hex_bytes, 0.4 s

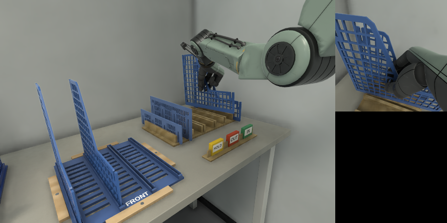R 155 174 858, -23 88 41, 81 -6 59, 0, tips 19 46 148, 31 64 150, 9 65 149, -13 50 70. Camera 325, -1 31 95, 100 5 0

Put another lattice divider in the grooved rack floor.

81876876D800800800FFF8008008008008008008008008008008077EB
